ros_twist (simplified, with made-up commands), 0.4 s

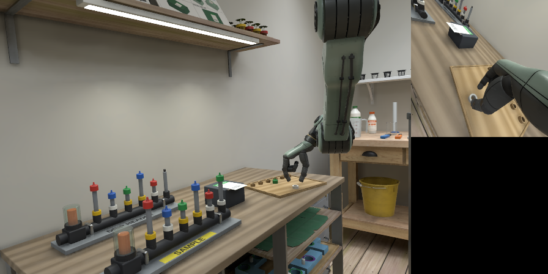R 270 -543 55, 2 9 -100, 99 15 3, 18, tips 20 30 149, 20 82 150, 8 52 90, -14 49 80. Base. Camera 102 762 378, 40 -91 -10, -92 -40 -6

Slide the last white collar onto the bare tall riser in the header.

twist: {linear: {x: -0.002, y: -0.002, z: -0.057}, angular: {x: 0.00, y: 0.00, z: 0.00}}
gripper: {position: 0.018}
thumb: {thumb_x: 0.000, thumb_y: 0.000, thumb_z: 0.000}
index: {index_x: 0.000, index_y: 0.000, index_z: 0.000}
middle: {middle_x: 0.000, middle_y: 0.000, middle_z: 0.000}
ring: {ring_x: 0.000, ring_y: 0.000, ring_z: 0.000}
cmd_vel: {linear: {x: 0.000, y: 0.000}, angular: {z: 0.000}}
